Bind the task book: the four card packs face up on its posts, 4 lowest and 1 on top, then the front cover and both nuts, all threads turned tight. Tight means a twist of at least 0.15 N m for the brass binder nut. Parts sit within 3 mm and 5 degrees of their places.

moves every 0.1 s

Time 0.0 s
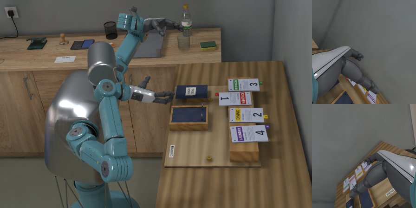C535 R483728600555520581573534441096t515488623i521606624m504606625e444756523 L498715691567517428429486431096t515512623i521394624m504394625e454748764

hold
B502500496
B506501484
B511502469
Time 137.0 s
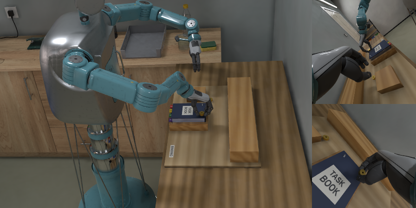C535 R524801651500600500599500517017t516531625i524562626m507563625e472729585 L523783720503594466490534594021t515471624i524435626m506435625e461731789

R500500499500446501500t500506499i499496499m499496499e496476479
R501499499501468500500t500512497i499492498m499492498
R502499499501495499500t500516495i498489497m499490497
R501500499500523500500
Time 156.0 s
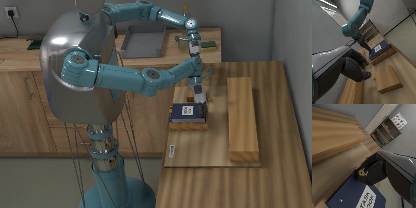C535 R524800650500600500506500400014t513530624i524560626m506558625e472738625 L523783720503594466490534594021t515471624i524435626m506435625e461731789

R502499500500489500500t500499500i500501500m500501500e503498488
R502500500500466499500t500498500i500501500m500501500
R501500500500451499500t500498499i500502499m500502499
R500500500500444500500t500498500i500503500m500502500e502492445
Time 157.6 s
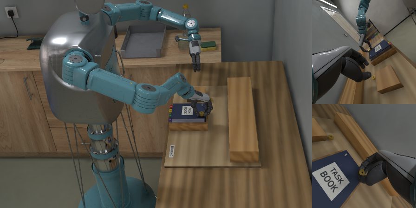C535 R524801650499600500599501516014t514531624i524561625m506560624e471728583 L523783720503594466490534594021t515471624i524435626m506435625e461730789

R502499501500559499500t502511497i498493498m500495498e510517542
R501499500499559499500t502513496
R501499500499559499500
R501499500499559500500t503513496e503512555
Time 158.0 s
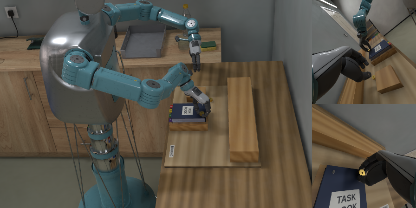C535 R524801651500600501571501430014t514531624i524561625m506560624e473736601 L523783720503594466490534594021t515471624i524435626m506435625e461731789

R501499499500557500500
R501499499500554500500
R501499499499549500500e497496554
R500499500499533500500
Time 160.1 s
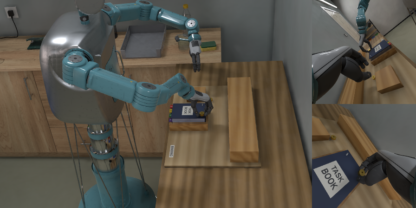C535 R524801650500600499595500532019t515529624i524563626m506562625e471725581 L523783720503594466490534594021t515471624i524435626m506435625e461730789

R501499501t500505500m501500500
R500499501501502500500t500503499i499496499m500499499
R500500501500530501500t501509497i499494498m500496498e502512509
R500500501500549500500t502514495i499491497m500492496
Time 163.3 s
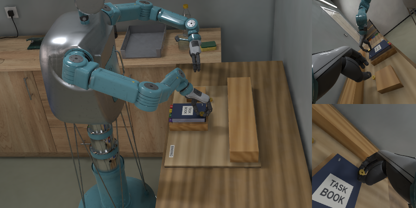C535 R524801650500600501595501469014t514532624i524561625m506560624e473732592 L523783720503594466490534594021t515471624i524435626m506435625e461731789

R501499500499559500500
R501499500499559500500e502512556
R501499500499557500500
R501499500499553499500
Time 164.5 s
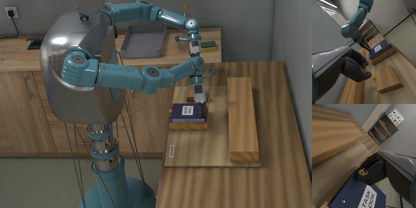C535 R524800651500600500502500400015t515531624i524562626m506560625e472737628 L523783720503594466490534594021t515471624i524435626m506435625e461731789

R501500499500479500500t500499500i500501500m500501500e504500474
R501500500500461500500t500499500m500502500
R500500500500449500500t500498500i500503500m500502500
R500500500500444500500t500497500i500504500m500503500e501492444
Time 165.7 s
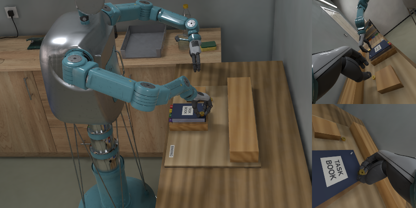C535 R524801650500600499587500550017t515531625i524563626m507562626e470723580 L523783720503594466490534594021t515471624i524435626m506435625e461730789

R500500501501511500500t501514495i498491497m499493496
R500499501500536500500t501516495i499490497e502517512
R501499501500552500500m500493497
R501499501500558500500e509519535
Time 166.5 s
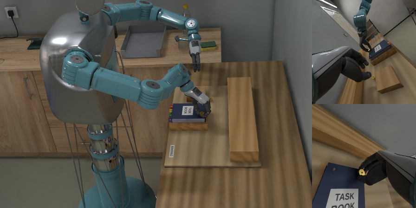C535 R524801650500600501576501435014t514531624i525560625m506560625e474736602 L523783720503594466490534594021t515471624i524435626m506435625e461731789

R501498500499557500500
R501498500499554499500
R501498500499547499500t503512497i498495498m500496498
Rt501504499i499498499m500498499
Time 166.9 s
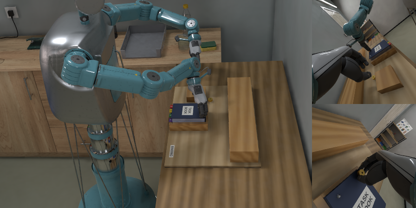C535 R524801651500600501511501401014t513531624i524560625m506560625e472738624 L523783720503594466490534594021t515471624i524435626m506435625e461731789

R501498500499500500500t500499500i500501500m500501500
R501498499500474499500t500498500i501501500m500501500e505499470
R501499499500456499500t501498500i500501500m500502500
R499500499500446500500t501498500i500502500m500502500
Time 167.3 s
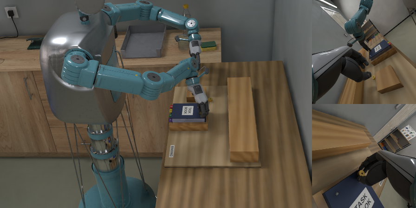C535 R525800650501600500538500408019t513529624i525562625m506563625e474738616 L523783720503594466490534594021t515471624i524435626m506435625e461731789

R499500500500443501500t501495500i500507500m500506500e501490445
R499500500500443500500t501495500i500506500
R499500500500443500500t502503500i499497500m500498500e495484450
R500500500500443500500t501506500i499495500
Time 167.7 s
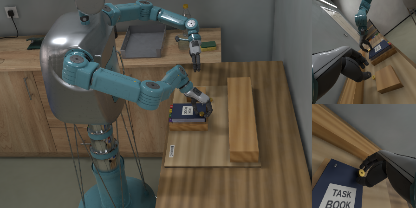C535 R524801650500600500594500465028t514525624i524567625m506567625e473733594 L523783720503594466490534594021t515471624i524435626m506435625e461731789

R501500500500442500500e491481459
R500500500501443501500t500505500i500494500m500495500
R500500500501446501500t500499500i500499500m500495500e496476478
R501499500501467500500t500501500i500498499m500499500
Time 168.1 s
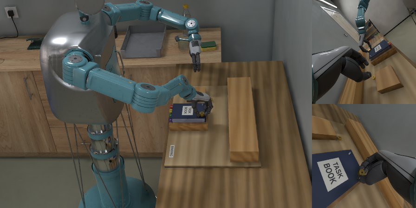C535 R524801650500600499590501544017t515531624i524563626m506561626e470724580 L523783720503594466490534594021t515471624i524435626m506435625e461731789

R501499501501494500500t500506498i499495498m500498498
R500500501501523500500t501513496i498492497m500496497
R500500501500544500500t501513496e502520516
R501499501500556500500t503513496i498492498m500494498
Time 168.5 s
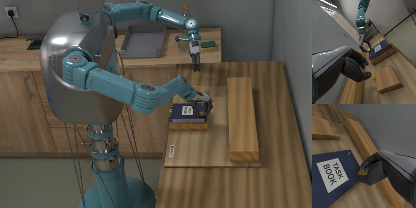C535 R524801650499600500597501524014t514532624i524562625m506561624e470727582 L523783720503594466490534594021t515471624i524435626m506435625e461730789

R501499501500559499500t503513496e509518538
R501499500500559499500
R501499500500559499500i499492497
R501499500500559500500e505513554
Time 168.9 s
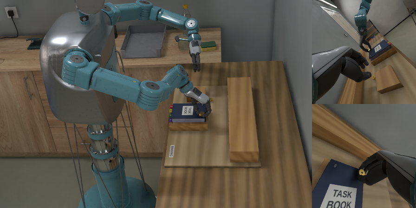C535 R524801650500600501589501454014t514532624i524562626m507560625e473735599 L523783720503594466490534594021t515471624i524435626m506435625e461730789

R501499500499558500500
R501498500499556500500
R501498500499552500500
R500499500499541500500e497493546
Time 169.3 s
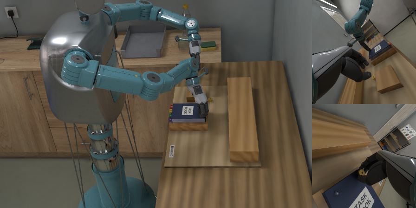C535 R524801651500600501528501404014t513531624i524561625m507560625e473738622 L523783720503594466490534594021t515471624i524435626m506435625e461730789

R500499500499522499500
Rt505514496
R500498499500501500500
hold
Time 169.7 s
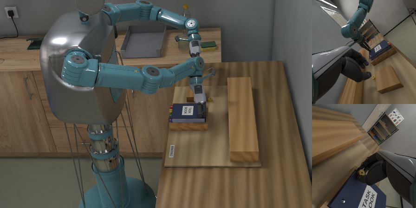C535 R524801651500600500501500400014t515532624i524561625m507560625e472737628 L523783720503594466490534594021t515471624i524435626m506435625e461731789

R501499499t503512497i499494499m499496498
R501499499500496500500t501505499i499498499m500499499
R501499499500489500500t499500500i500501500m500501500
R501499499500473499500t500499500m501502500
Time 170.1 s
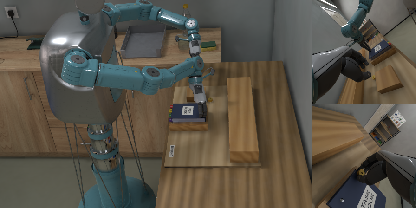C535 R524800651500600500505500400015t515531624i524562625m506560625e473737625 L523783720503594466490534594021t515471624i524435626m506435625e461731789

R501500500500456499500t500498500i500502500m500502500e505499453
R500500500500446500500i500503500m500502500
R499500500500443501500t500496499i500505500m500505500
R499501499500443501500t500496499i500505500m500506500e498486447
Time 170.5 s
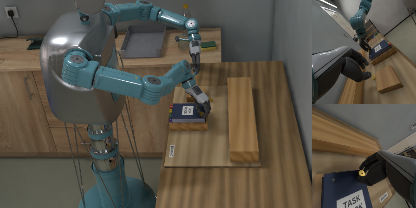C535 R525800651500600500570500429022t515528624i524565625m506564625e474735605 L523783720503594466490534594021t515471624i524435626m506435625e461731789

R499500499500443500500t500502500i500499500m500499500
R499500500500442500500i500496500m500496500
R499500501500442501500i500496500m500496500e491482458
R500500500501443501500t500505500i500496500m500496500
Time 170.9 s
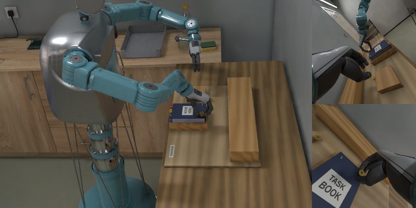C535 R524800650500600499600500494021t515528624i524564625m507564625e472729586 L523783720503594466490534594021t515471624i524435626m506435625e461731789

R500500500501445501500t500504500i499500500m500496500e496475477
R501499500501464500500t500504500i500501500m500501500
R501499500501491499500t500503499i499498499m500498499
R500500501501520500500t501509497i499495499m500496498
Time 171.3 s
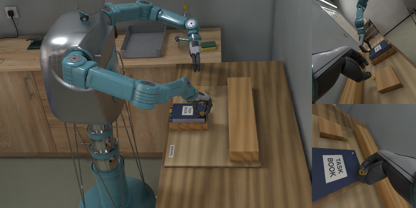C535 R524800650500600500586500551018t515530625i524564625m507563625e471722580 L523783720503594466490534594021t515471624i524435626m506435625e461731789

R500500501501542500500t501510497i499494499e502520514
R501500501500555500500
R501499501500559500500t502511497m499495498e509519538
R501499500500559500500t502513496i499495498m499494498
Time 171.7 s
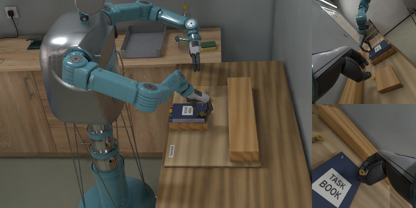C535 R524801650499600501599501485016t514531624i524562625m507562625e472730589 L523783720503594466490534594021t515471624i524435626m506435625e461730789

R501500500499559499500t503514495i499494498
R501499500499559499500e505514554
R501499500499558500500
R501499500499556500500
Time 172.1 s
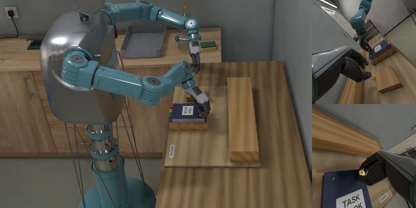C535 R524801651500600501564501423015t514531624i523561625m506561625e474737610 L523783720503594466490534594021t515471624i524435626m506435625e461730789

R501499499499552500500
R500499499499542500500t503515496m500493497
R499499499500523500500
R499499499500508499500
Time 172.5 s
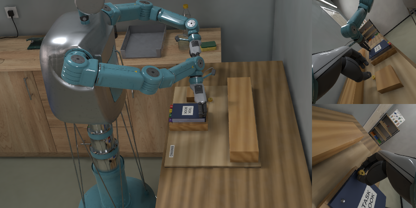C535 R525800651500600500501500400015t515532624i523561625m506562625e472737628 L523783720503594466490534594021t515471624i524435626m506435625e461730789

hold
hold
R500500500499495500500t502513497m500494498
R500500499500487500500t501505499i500498500m500497499e504499484
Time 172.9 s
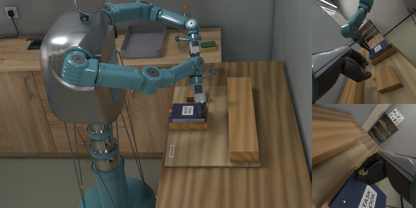C535 R525801651500600500502500400015t515532624i523561625m506562625e472737627 L523783720503594466490534594021t515471624i524435626m506435625e461730789

R501499499500471500500t500499500i500501500m500501500
R500500499500455500500t500499500
R500500499500445500500t499499500i500502500m500502500
R499500499500442501500t499499500i500503500m500503500e501490444
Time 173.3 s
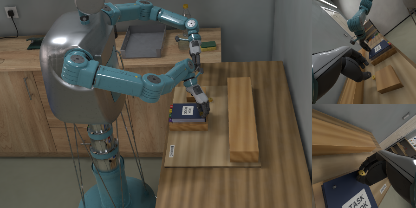C535 R525800650501600500556500417019t516529625i524562625m506563625e474737610 L523783720503594466490534594021t515471624i524435626m506435625e461730789

R499500500500442501500t499497499i500505500m500505500
R499500500500442500500t499502499i500499500m500498500e495483449
R499500500500442500500t499502500i500496500m500495500
R499500500500442500500t500500501i500496500m500495500e491481458
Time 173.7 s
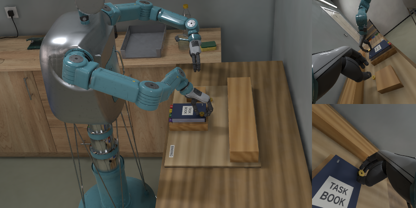C535 R525800650500600500599500484020t515528624i524563625m506563625e472731589 L523783720503594466490534594021t515471624i524435626m506435625e461730789

R499500500501442501500t500499500i500496500m500495500
R499500501501445501500t500503500i500499500m500499500e496476478
R500499501501466500500t501509498i499496499m500497499
R500499501501493499500t501515496i499493498m500495497
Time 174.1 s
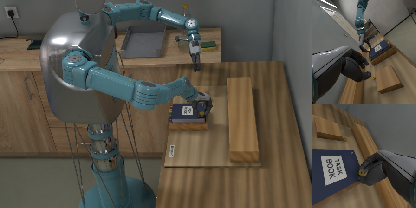C535 R525801650500600500586500551017t515530624i524563626m506561625e471722580 L523783720503594466490534594021t515471624i524435626m506435625e461730789

R499500501501522500500t501515495i499492497m499494496
R500500501500543500500t501515495i499491497m499493497e502519514
R500499501500555500500t503514496
R501499501500558499500e509518538
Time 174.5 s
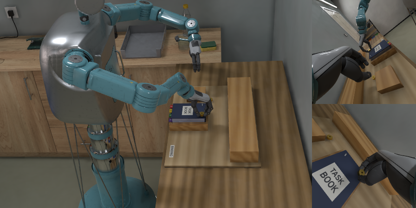C535 R524801650499600500600501504014t512532624i524561625m506560625e471729585 L523783720503594466490534594021t515471624i524435626m506435625e461731789

R501499500500559499500t505514496
R501499500500558499500
R501499501499558500500e505514554
R501499501499559500500
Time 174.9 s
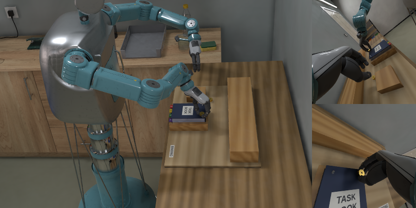C535 R524801650500600501570501429013t511532624i524560625m506559625e474736604 L523783720503594466490534594021t515471624i524435626m506435625e461731789

R501499501499556500500t508515495
R501499500500552500500
R501499500500541500500t511515496
R501499500499522499500
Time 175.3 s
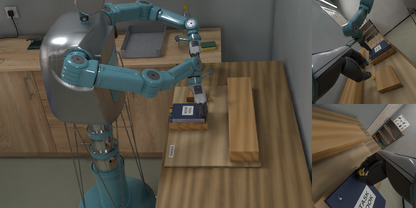C535 R524801650499600501507501400012t510532623i524560625m506559624e472738626 L523783720503594466490534594021t515471624i524435626m506435625e461731789

R501499500499507499500
Rt512514496
hold
R502499499500500500500t510512497i498494498m500496498
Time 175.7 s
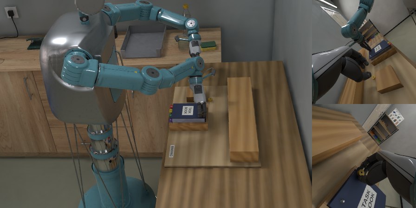C535 R524801651500600500501500400012t510533623i525560625m506559624e472738628 L523783720503594466490534594021t515471624i524435626m506435625e461731789

R502499499500496500500t504504499i499497499m500498499
R502499499500490500500t499500500i500501500m500501500e503498487
R502499499500474499500t500499500m500501500
R502499500500456499500t500498500i500502500m500502500 L500500499
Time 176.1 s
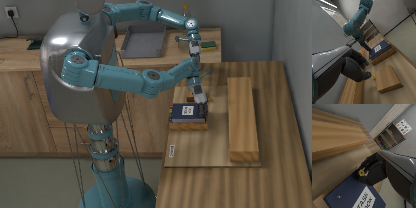C535 R524801650501600500527500404016t509530624i525562625m505561625e473738622 L523783720503594466490534594021t515471624i524435626m506435625e461731789

R501499500500446500500t501498500i500502500m500502500e503494445 L497502491498501500500
R500500500500443501500t501496500i500505500m500506500 L493505480495502500500
R499500500500442501500t503494500i500506500m500508500 L488508467492504500500
R500500499500442500500t505494500i499505500m501507500e494485447 L484509457490505500500
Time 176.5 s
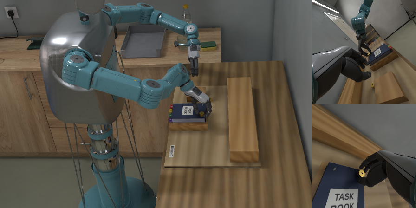C535 R524800651500600500589500455027t511525624i525567625m505567625e474735599 L520786709502591458494542591021t515471624i524435626m506435625e461734787

R500500499501442500500t504498500 L482510450489505500500
R500500500501442501500e491480457 L482511449488505500500
R499500500500442501500 L482512449487506500500
R499500500500442501500e498470479 L482512451488506500500e505526474
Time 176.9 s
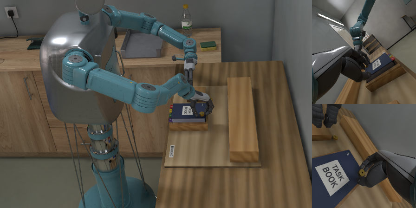C535 R524801651500600499597501526030t514524624i524568625m506569625e471727582 L513789690498584445500555584021t515471624i524435626m506435625e464745779

R501500500501453500500e503468492 L484510458490504500500e504521477
R503498499502468499500t501500501 L489507469493503500500
R502499500501476500500 L491506476494503500500
R501499500500478500500 L492504477494503500500
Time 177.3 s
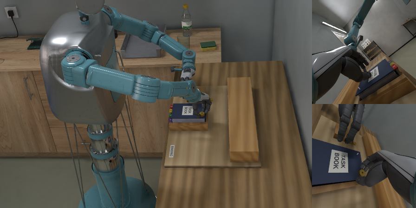C535 R524801650500600500569500572030t515524624i524568625m506569625e472716581 L508792675495577436505564576021t515471624i524435626m506435625e465752770

R502499500500478500500 L492505480495502500500
R502500500500478500500e495522496 L494506484496501500500
R500501500500476500500 L496507487497501500500
R499500499500475500500e493534500 L496506488497502500500
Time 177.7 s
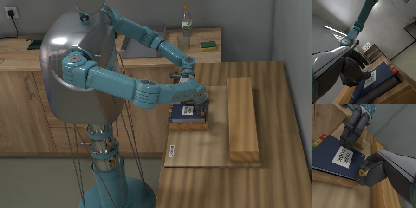C535 R525800650500600500539500592030t515524625i524568625m506569625e471722581 L505795667493572431507569572021t515471624i524435626m506435625e464757764

R500500500500468500500 L497511492e496512487
R500501499500461500500 L498516495
R500500501501462500500 L499513497
R499500501500469500500
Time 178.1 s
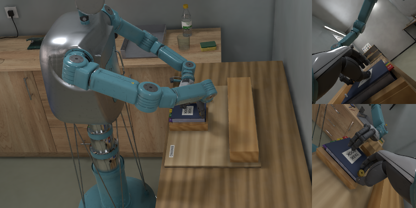C535 R525800651500600501490499600030t515524625i524568625m506570625e472732590 L504799665492571430507570571017t515467623i524435626m506435625e463761760

R499500501500481499500 L499504500500500500500
Lt500505502
Lt500506502
Lt500508503
Lt500509502
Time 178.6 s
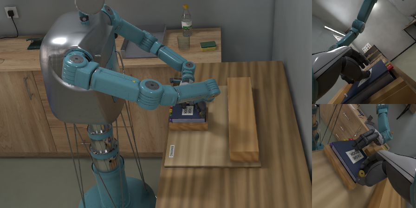C535 R524800651500600501479499598030t515524625i524568625m506570625e473732595 L504799665492571430507571570016t515466623i524435626m506435625e463761760

L500503499t500510502
Lt500511502
Lt500511502
Lt500512502
R501501499 Lt500513502
hold
Lt500514502
Lt499514503
Lt499514503
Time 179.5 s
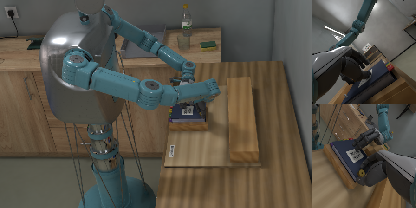C535 R524801650500600501479499598030t515524625i524568625m506570625e473732595 L504799665492571430507571570018t515468624i524435626m506435625e463761760

Lt499515503
Rt500506500i500497501m500496501
R502501500 Lt499516502
Rt500506499i500496500m500496500
Rt500505500i500493500m500494500 Lt499517501
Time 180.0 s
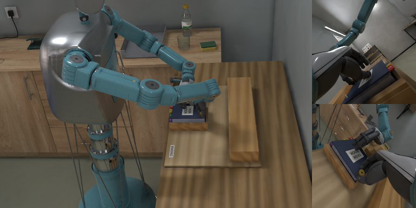C535 R525801650500600501479499598022t515529625i524566626m506566626e474733596 L504799665492571430507571570019t515469625i524435626m506435625e463761760

R501500501500502500500t500501500i500493500m500494500
R501500501500506500500t500499500i500494500m500495500 Lt499517501
R500500500500513500500i500499499m500494499 Lt499517502
R500500499500522500500t500509498i499495499m500497499 Lt499517502
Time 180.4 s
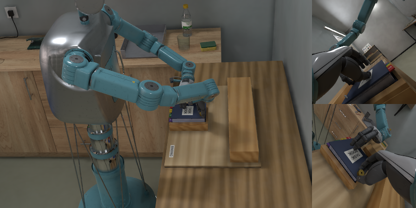C535 R525801651500600500488500599018t515528625i524561626m506561626e473732592 L504799664492571430507571570020t515470624i524435626m506435625e463761760

R501500499500529500500t501518495i499492497m500495497e493491472
R501500499500532500500t502524492i498488496m499492495 Lt499518502
R501500500500532500500m499491495
R501500500500531500500t505521493m499491496
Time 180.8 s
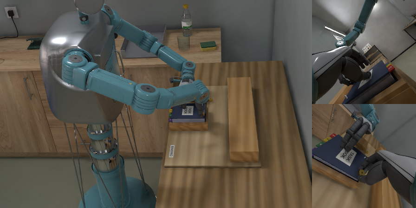C535 R524801650500600499531500595013t512532624i525560626m506560625e470728582 L504799664492571430507571570020t515470624i524435626m506435625e463761760

R502500500500530500500i497489496
R501500500501529501500t507521493e501486495
R501500501501527501500t507521493e497503494 Lt499518502
R502500501501519500500
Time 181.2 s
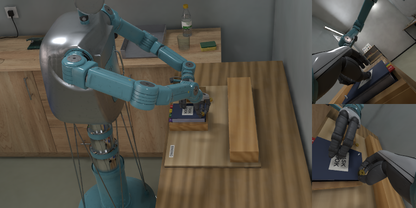C535 R524801651500600500562500578013t512532624i525559625m506560625e470723579 L504799664492570429507571570020t515470624i524435626m506435625e463761760

R502499500500509499500 Lt499519502
hold
Rt509521493i497489496 Lt499519503
hold
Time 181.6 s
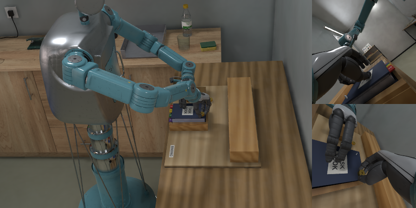C535 R524801651501600500571500570013t512532624i525559625m506560625e470724578 L504798664492570430507571570020t515470624i524435626m506435625e463761760

hold
hold
R502500500500495501500t505513496i498493498m500495498 Lt499520501
R502500500500491500500t501502500i500499500m500499500
